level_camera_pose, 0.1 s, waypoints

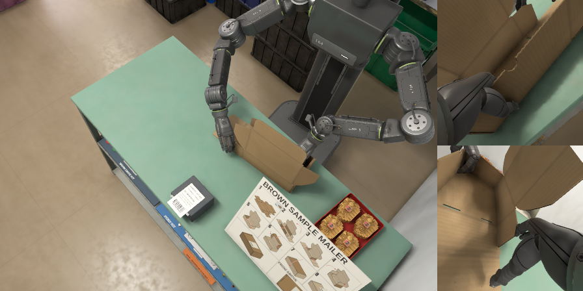R 87 1247 709, 6 99 -16, 33 -17 -93, 81, tips 12 -11 103, 18 88 105, 3 90 105, -11 90 102, -24 88 86. L 371 1270 653, 3 100 3, 78 -4 62, 0, tips 14 -34 104, 17 -43 105, 4 -41 104, -11 -38 102, -23 -40 91. Base. Camera 2084, 4 88 48, 100 -4 0
R522812427506599484533483407081t500500500i500500500m500500500r500500500l500500500 L593817413503600503578496562000t500500500i500500500m500500500r500500500l500500500 B500500500

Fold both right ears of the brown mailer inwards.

R526812435505599484532483407081i500501500l500501499 L593820413504600504578495562000t506460470i498521487m500513493r502506497l500499501
